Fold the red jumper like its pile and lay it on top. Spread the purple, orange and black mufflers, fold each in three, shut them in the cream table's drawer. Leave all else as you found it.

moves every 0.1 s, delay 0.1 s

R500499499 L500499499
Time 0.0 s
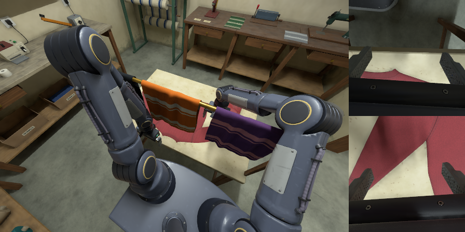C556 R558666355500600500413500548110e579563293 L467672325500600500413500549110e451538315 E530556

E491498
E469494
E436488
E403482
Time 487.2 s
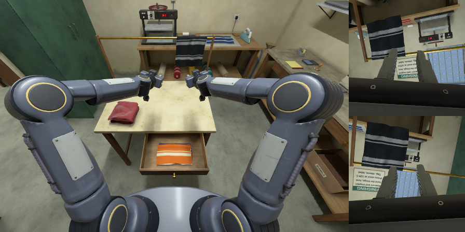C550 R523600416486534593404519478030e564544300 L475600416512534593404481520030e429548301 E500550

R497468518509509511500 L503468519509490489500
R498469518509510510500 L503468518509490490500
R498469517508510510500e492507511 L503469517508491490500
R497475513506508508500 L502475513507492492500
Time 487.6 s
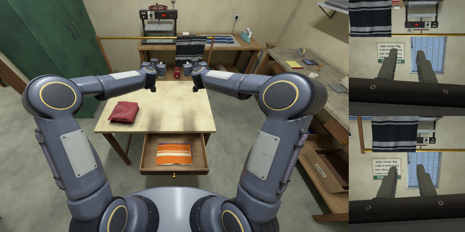C550 R521587424495522598400506493030e561546303 L476587424503522598400495504030e432550305 E500550

R499482509505506506500 L501483508505494494500
R499491504 L501491503
R500496500
L500498499
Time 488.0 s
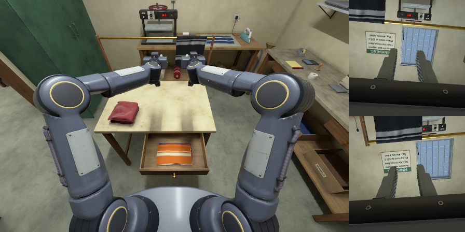C550 R521582427499517598400500499030e559547305 L476582427499518598400500499030e434551306 E500550

hold
hold
B505498500
B514494500
B525489500
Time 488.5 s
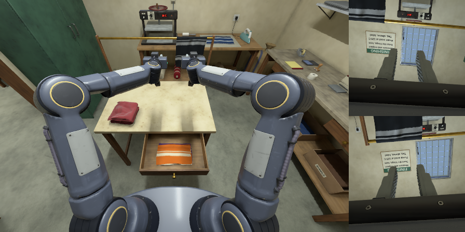C550 R521582427499517599400501499030e560547306 L476582427499517599400500499030e435551308 E500550

L502502502 B535484500
B544480500
B549478500
B556475500
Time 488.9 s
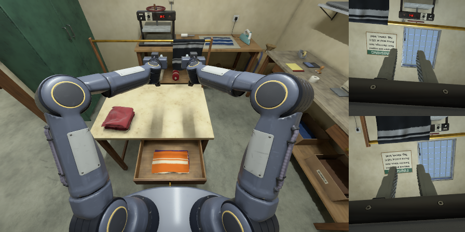C550 R521582428499517598400501499030e558547303 L476583427499518598400500499030e433551304 E500550

B558474500
B562472500
B561473500
B561473500
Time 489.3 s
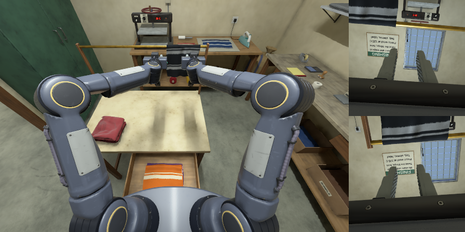C550 R521582427499517598400501499030e558547302 L476582427499517598400500499030e433551303 E500550

B556475499
B553476500
B545480500
B536484500
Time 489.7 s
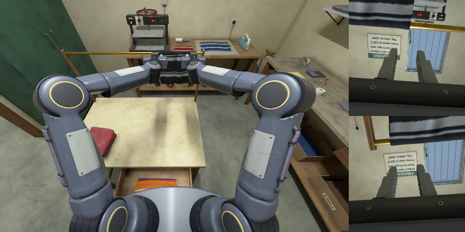C550 R521582427499517598400500499030e559547304 L476583426499518598400500499030e434551305 E500550

B526489500
B517493500
hold
hold
